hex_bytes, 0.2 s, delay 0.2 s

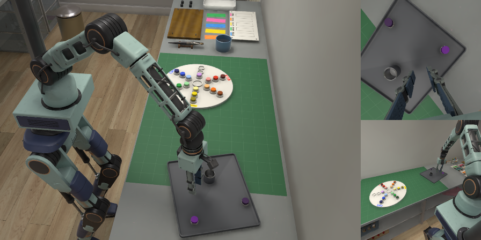R 57 964 682, 8 100 -3, -46 1 -89, 35. Base. Camera 1867, 0 69 72, 100 0 0

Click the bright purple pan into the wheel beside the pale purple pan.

8B596A8637E17FB8A6BE2800800800
